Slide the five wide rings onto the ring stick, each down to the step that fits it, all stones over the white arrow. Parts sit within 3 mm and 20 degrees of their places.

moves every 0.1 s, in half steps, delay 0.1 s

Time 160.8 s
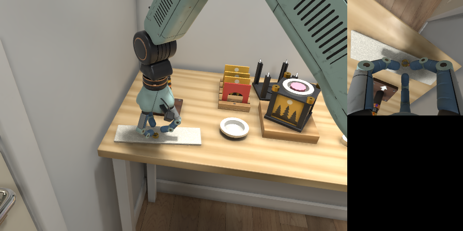C537 R486631398500600500401500510024t500479632i517510632m482510632e521502353

R500518500
R500514500
R500508500
hold
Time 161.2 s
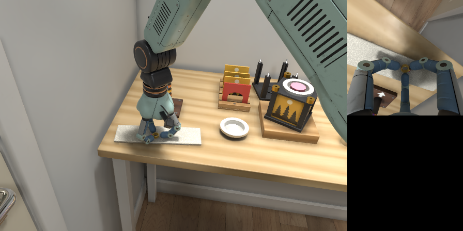C537 R486635398500600500401500510024t500479632i517510632m482510632e519504355

Rt500500501i501501501
hold
Rt500505501i496498501m504498501
Rm504498500
hold
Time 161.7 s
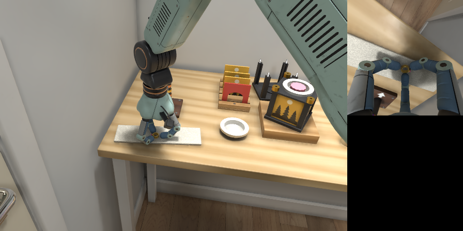C537 R486635398500600500401500510021t500482633i516509633m484509633e519505355

Rt500504500i496498500m504497500
Rt500504500i496498500m504497500
Rt500499500i499500500m501500500
Rt500500499i498499498m502499498
hold
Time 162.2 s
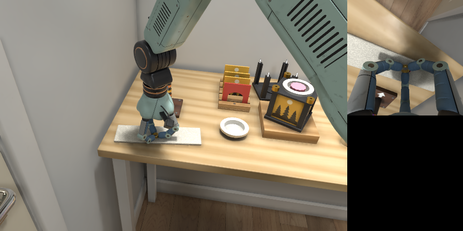C537 R486635398500600500401500510014t500485633i513508633m487508633e519504355

hold
hold
R500482500
R500458500
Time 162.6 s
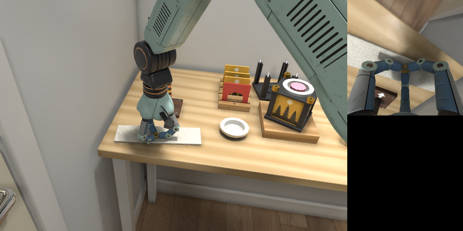C537 R486635398500600500401500510014t500485632i513507632m487508632e519505355

R499434502500490500500
R501418504500476500500m501499499
R501412511500454500500
R504412517498436499500
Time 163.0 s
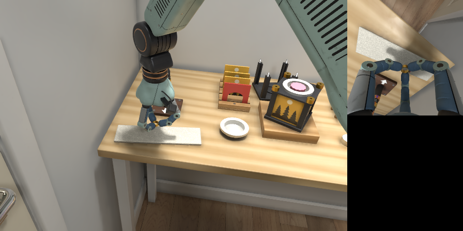C537 R486622399500600501400500502014t500484632i513507632m487508632e523497350

R505416528499426498500
R507422537501424498500
R510430550500422500500
R513442561500422500500
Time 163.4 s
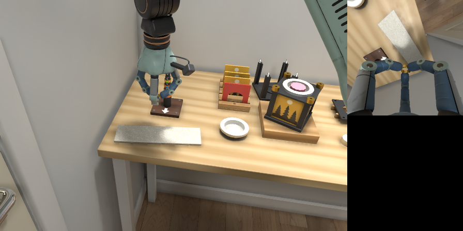C537 R487604404500600500412500452014t500484632i513507632m486507632e528491346

R516456572501422498500
R516470581501424498500
R515486585500430500500
R515494585500436500500
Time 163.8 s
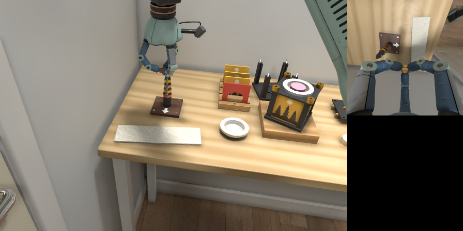C537 R490594419500600500452500412014t500484632i513507632m486507632e530494351

R514500566501458498500t500501499i499499500
R509500544502480501500
R506500524502494501500
R503500511
